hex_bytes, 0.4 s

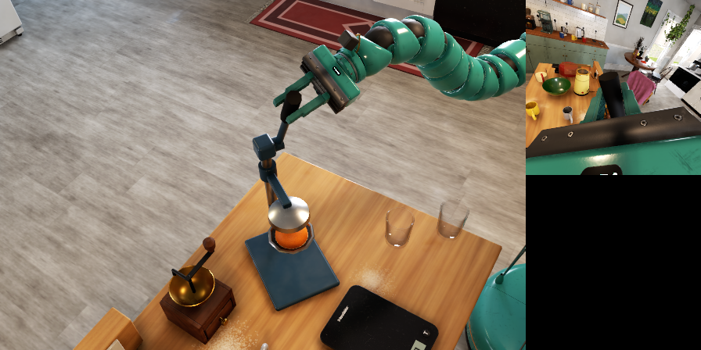R -15 612 696, -83 19 -52, -54 -48 69, 28. Camera 1142, -7 75 66, 100 9 0

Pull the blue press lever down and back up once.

790AC5797866891B5CD46
